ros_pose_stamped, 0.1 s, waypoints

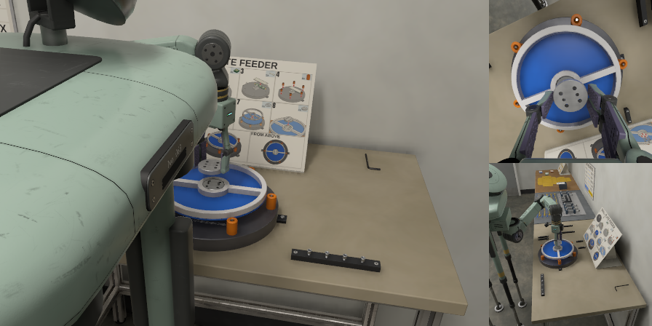R 545 -96 129, 0 1 -100, 37 93 1, 58. Base. Camera -343 -310 589, 88 14 -45, 18 -98 4
pose: {position: {x: 0.5454, y: -0.0957, z: 0.1286}, orientation: {x: 0.187, y: 0.982, z: 0.005, w: 0.001}}
gripper: {position: 0.0577}
base: {forward: 0.0000, left: 0.0000, turn_left: 0.000}

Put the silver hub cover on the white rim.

pose: {position: {x: 0.5415, y: -0.1005, z: 0.1199}, orientation: {x: 0.196, y: 0.981, z: -0.001, w: 0.000}}
gripper: {position: 0.0510}
base: {forward: -0.0002, left: 0.0001, turn_left: 0.000}
